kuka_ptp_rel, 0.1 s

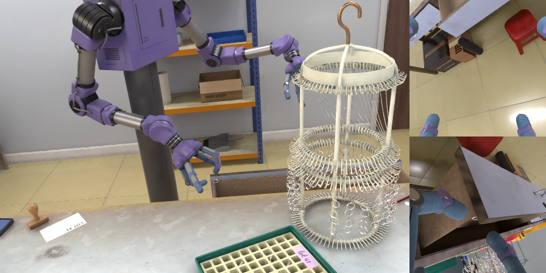R joints -34 -4 118 14 -45 -13, 440 -233 728, 71 3 -70, 65 33 68, 44, tips 0 -32 162, 140 0 163, 0 31 162, -141 0 162. L joints 10 33 92 91 -77 62, 668 327 898, 54 -55 -64, -72 -70 -1, 195, tips 0 110 179, 110 0 179, 0 -110 179, -110 0 179. Camera 1049 -1260 1458, -47 78 -42, 88 47 -11

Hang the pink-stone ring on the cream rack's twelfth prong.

R: PTP_REL {A1 1.79, A2 0.68, A3 1.06, A4 2.78, A5 -7.82, A6 2.28}
R: GRIP(41.4)
R: SET_thumb({thumb_x 0.0, thumb_y 1.9, thumb_z -1.0})
R: SET_index({index_x -1.7, index_y 0.0, index_z 1.2})
R: SET_middle({middle_x -0.3, middle_y -3.6, middle_z -1.4})
R: SET_ring({ring_x 0.7, ring_y 0.0, ring_z 1.2})
L: PTP_REL {A1 0.00, A2 -0.02, A3 0.04, A4 -0.05, A5 -0.02, A6 0.05}
